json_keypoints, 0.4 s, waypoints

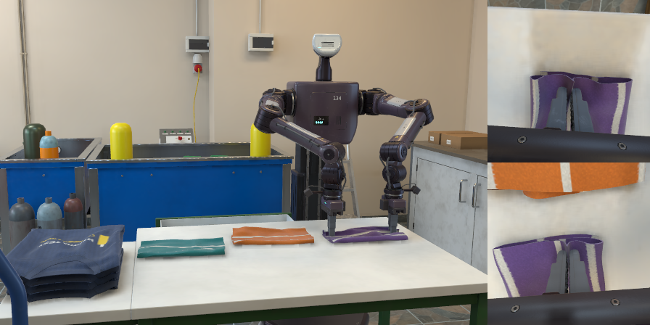R 548 -117 817, 2 0 -100, -100 3 -2, 2. L 557 110 817, 3 0 -100, 100 -3 3, 5. Base. Camera 2242 -713 1349, -97 16 -16, 16 99 0
{"right": {"points": [545.5, -116.4, 937.2, 559.5, -116.9, 817.5, 537.2, -116.2, 817.0]}, "left": {"points": [554.4, 109.4, 936.9, 569.9, 109.6, 817.3, 545.1, 110.4, 816.7]}, "base": [0.0, 0.0, 0.000]}

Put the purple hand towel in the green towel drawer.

{"right": {"points": [549.5, -117.0, 963.2, 560.3, -117.2, 843.3, 540.3, -116.6, 843.2]}, "left": {"points": [556.8, 111.3, 962.9, 569.8, 111.3, 843.2, 549.8, 111.9, 842.7]}, "base": [0.2, 0.0, 0.000]}
